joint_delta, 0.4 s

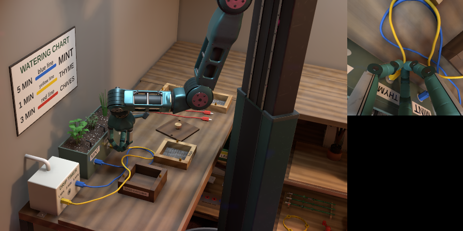R joints 18 6 85 -40 -99 -81, 362 -164 54, 0 -1 -100, 51 86 0, 0, tips 0 -13 153, 4 2 153, -6 4 154. Torso joints 813. Base. Camera 838 1217 1042, -38 -78 -50, -91 41 6

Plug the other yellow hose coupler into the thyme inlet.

R508518478498518504526t500523486i472484477m529483476 B500500500
